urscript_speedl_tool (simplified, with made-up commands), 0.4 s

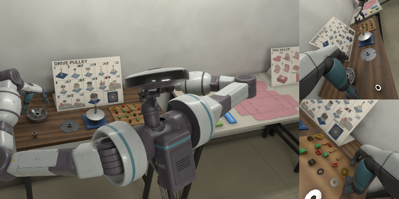R 154 1302 1729, -5 100 -3, -70 -1 72, 24, tips 24 27 133, 25 88 135, 9 54 93. L -460 1173 1435, 0 100 0, -61 0 -79, 119, tips 21 14 152, 30 -130 153, 6 -130 155. Camera 1326, 8 59 81, 99 -13 0

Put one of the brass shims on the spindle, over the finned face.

right: speedl(in_tool([0.007, 0.000, 0.005, 0.00, 0.00, 0.00]), a=5)
right: rq_move(205)
right: set_thumb([0.000, 0.000, 0.000])
right: set_index([0.000, 0.000, 0.000])
right: set_middle([0.000, 0.000, 0.000])
left: speedl(in_tool([0.000, 0.000, 0.000, 0.00, 0.00, 0.00]), a=5)
left: rq_move(0)
left: set_thumb([0.000, 0.000, 0.000])
left: set_index([0.000, 0.000, 0.000])
left: set_middle([0.000, 0.000, 0.000])
